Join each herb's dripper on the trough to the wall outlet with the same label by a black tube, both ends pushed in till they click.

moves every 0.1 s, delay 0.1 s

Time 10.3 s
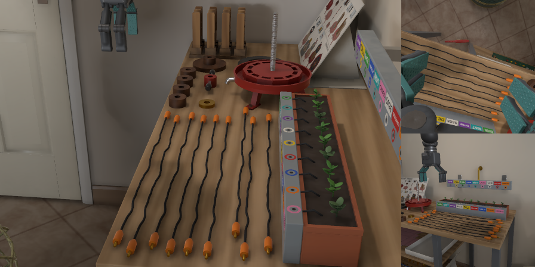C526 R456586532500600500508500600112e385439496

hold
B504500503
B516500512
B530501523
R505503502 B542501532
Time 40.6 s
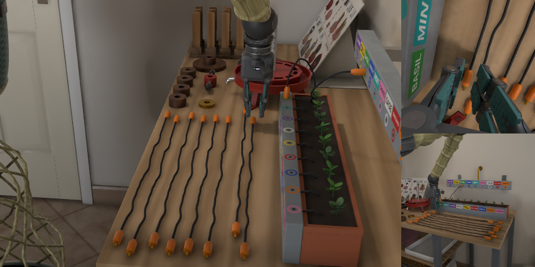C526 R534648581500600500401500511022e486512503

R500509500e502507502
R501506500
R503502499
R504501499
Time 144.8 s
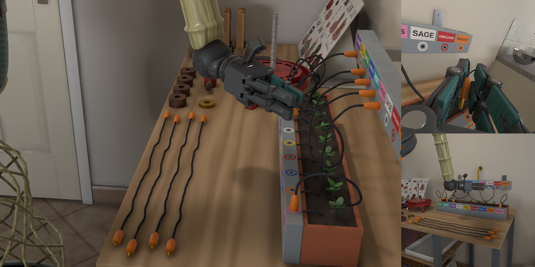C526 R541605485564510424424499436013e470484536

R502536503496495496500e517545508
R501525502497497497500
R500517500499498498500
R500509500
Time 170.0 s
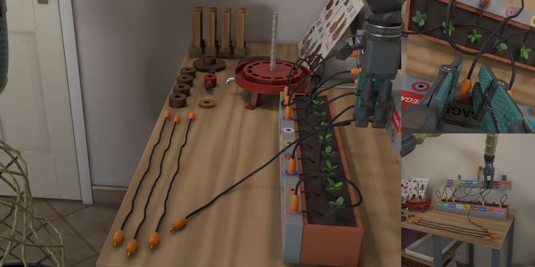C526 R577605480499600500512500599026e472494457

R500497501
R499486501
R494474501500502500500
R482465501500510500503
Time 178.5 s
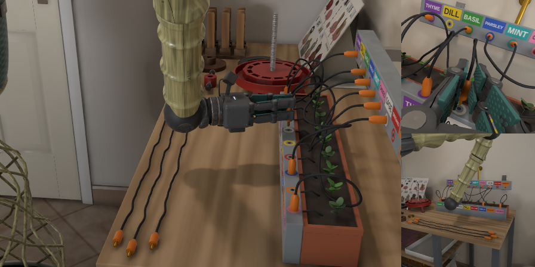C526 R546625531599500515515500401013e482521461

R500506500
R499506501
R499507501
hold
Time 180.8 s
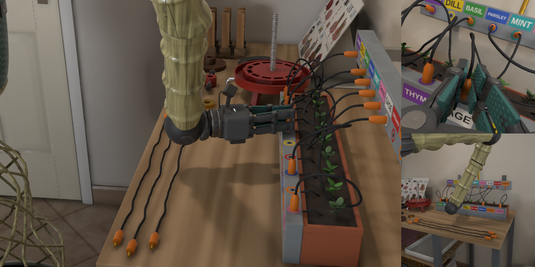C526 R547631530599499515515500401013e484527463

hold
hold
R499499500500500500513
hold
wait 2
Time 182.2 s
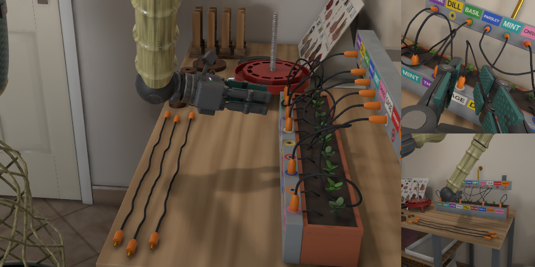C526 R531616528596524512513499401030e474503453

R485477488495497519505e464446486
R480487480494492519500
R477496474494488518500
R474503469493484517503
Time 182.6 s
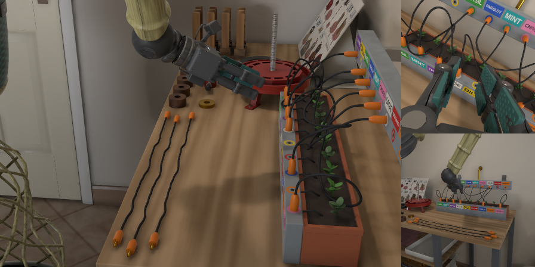C526 R524607523585550514518495402035e458480446

R473507466493482516505
R472509465492480515500e463474483
R472509464491479515503e468473494
R472510463489478516500
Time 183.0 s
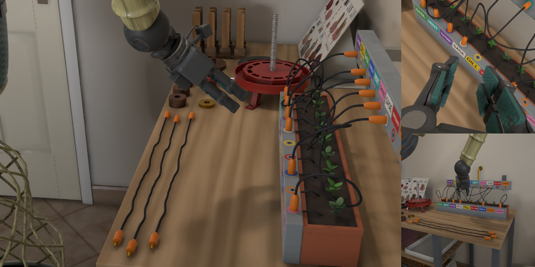C526 R512609509566570527544493411040e441469435

R470511461488477516500
R468515458487475516500
R467519455485474516503
R467523454483474516500
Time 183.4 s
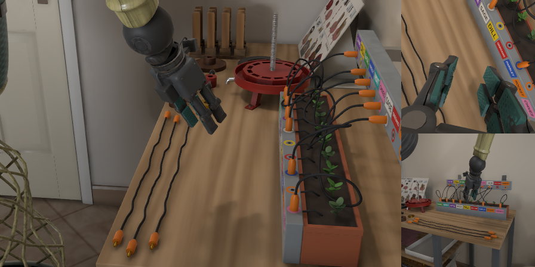C526 R499614493537587533574494433043e432459435

R466526454482474515500
R465529453480473512500
R468529454480475509500
R473525462483479507500
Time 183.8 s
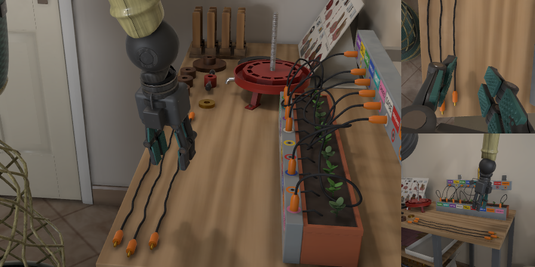C526 R484624473508598518594498467046e438456449

R481518473487485504500
R491509486492492502500
hold
hold
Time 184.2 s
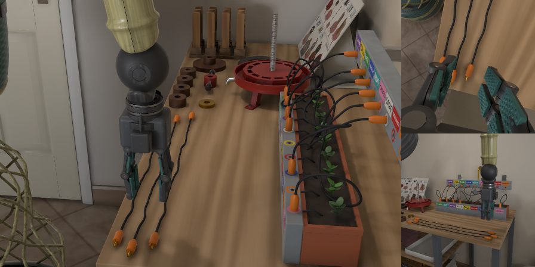C526 R475632461500600501599500489046e448457463

hold
hold
R503517499500500499486
R506534499500500499478
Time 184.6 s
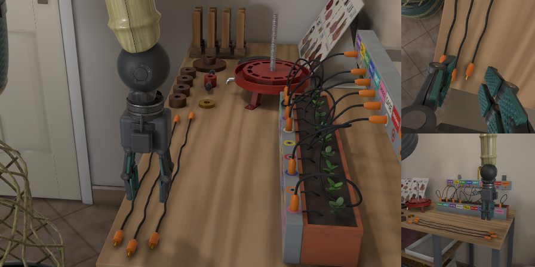C526 R476632461499600500599501489046e449458465

R506543498
R505540498
R501530500
R499520501
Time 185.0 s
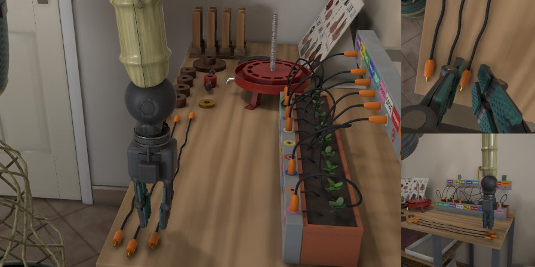C526 R478649460500600500599500489024e461472464

R499512501
R500509500
R500506500
R500503500
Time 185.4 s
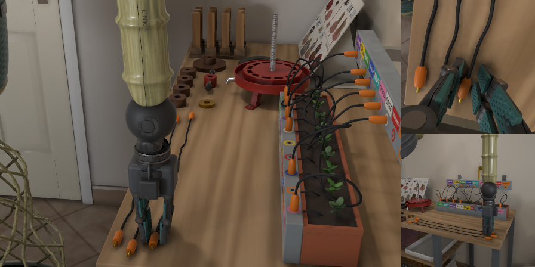C526 R478655460500600500599500489024e465478464

hold
R500503500500500500476
hold
hold
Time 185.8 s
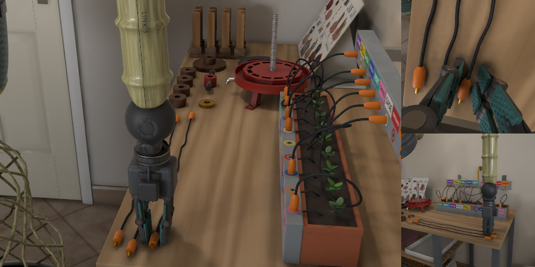C526 R478656460501600500599499489023e465478463

hold
hold
hold
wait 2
R507488500500496500500
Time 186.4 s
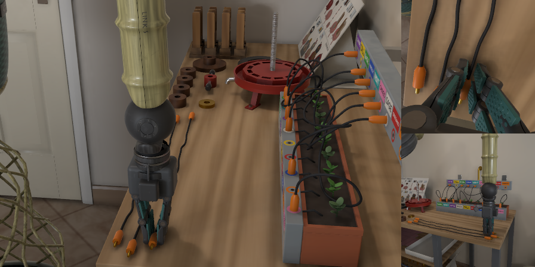C526 R478656460500600500599500489013e465478464

R515473499500492500500
R522457498500488500500e471467490
R526447497500484500500
R528444497500483500500
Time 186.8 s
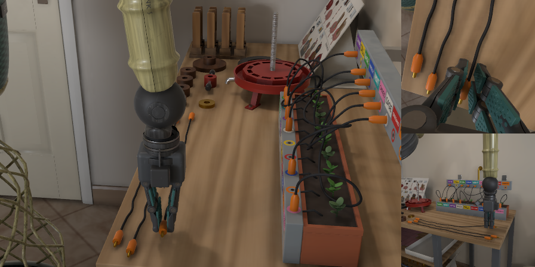C526 R484645460501600500600499500013e458470462

R530445497500482500500
R534447497500480500500
R535449496500479501500e469485474
R539452495500476501500e475494471
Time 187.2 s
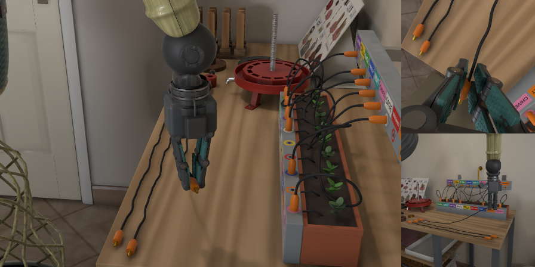C526 R497621458501600500596499528013e442456455

R545457495500473500500e483503471
R550465495500471500500e495513472
R554473495500469500500e505521474
R555482495500468500500e513528477
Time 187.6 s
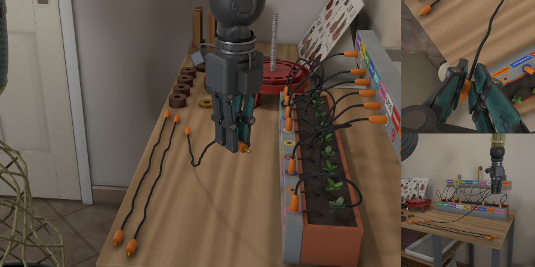C526 R516602456500600500578500562013e435457442

R555489494500467500500
R558496493501469499500
R559502493501472499500
R557512493500477499500
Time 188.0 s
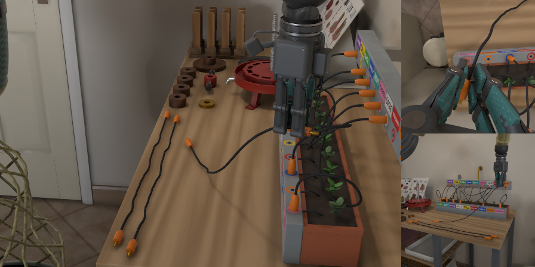C526 R540596453499600500541500591013e443471434

R553519493500483499500e535542505
R543520494500489499500e530538506
R532517495500493499500e522529506
R517510498500496498500
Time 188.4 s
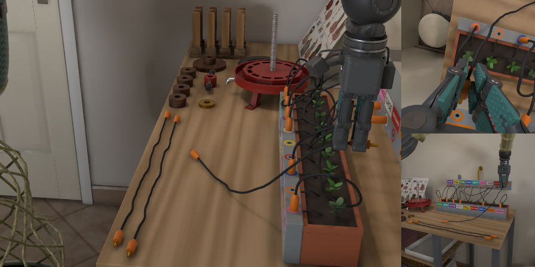C526 R562602449499600501515500599013e457488436

R505504501
hold
hold
hold
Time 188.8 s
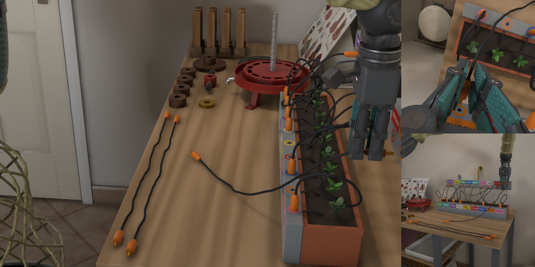C526 R566605448500600501511499599013e460492437

hold
R499500501
hold
hold
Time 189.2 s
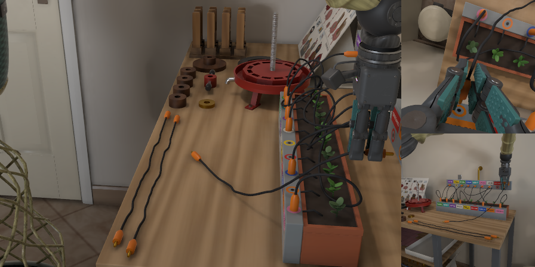C526 R567605448500600501511499599013e460492437

R500500501
hold
hold
hold
R503498501
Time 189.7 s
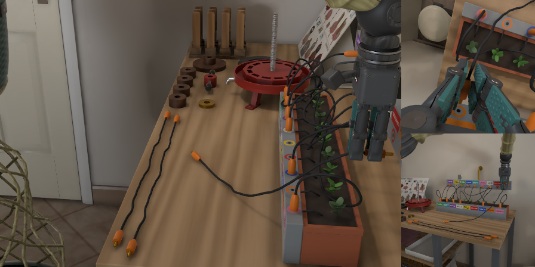C526 R567605448500600501511499599013e460492437

R507497501499500500500
R508497501
R507498500
R507499500
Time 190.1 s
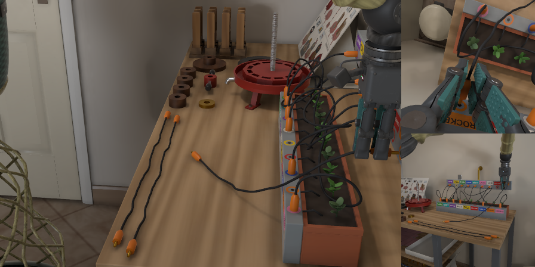C526 R569605448500600500511500599013e462493439

R506500500
R505499500
hold
hold
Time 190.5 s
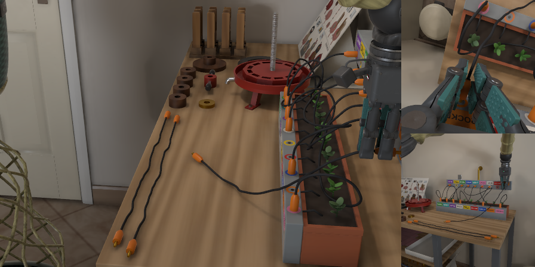C526 R571605448499600500511500599013e463495440

R507499499
R511499499
R513499499
R514500498
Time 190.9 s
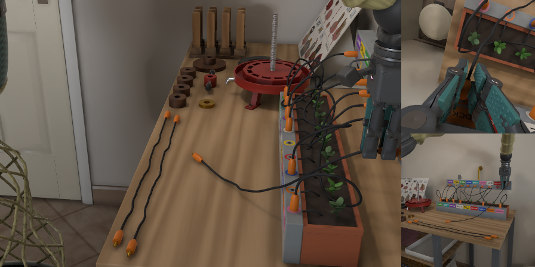C526 R572605448498600500511500599013e464496441

R515500498
R516500499
hold
hold
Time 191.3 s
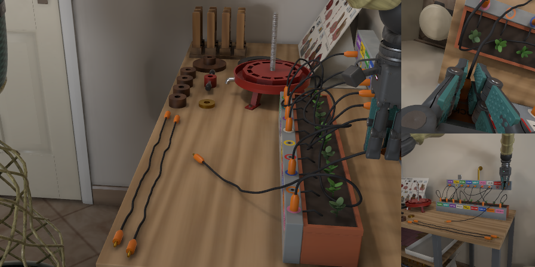C526 R573605448497600500511500599013e466498442

R507499500
R502499500
R501499501
R501499501
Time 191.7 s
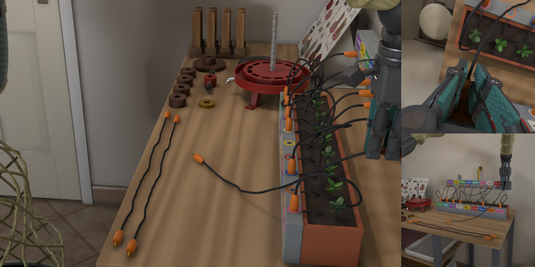C526 R573605448499600500511500599013e465497442

R502499501
R502499501
R500500501500500500500
hold
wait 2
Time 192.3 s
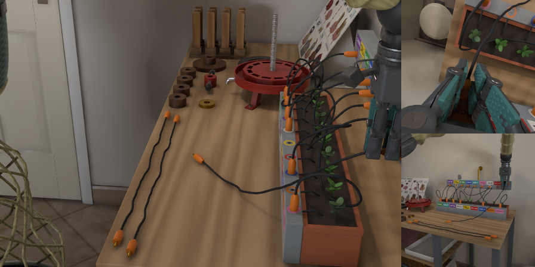C526 R573605448499600500512500599013e465496442

R500500501500500500513
hold
hold
hold
R499497501
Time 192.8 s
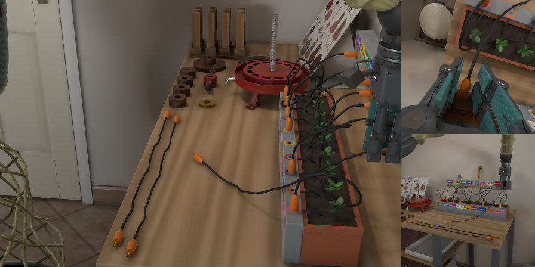C526 R573605448499600500512500599026e465496442

R495477503500498500500
R489453506500496500503
R478456520500486500500
R467478535499474500505e478474491
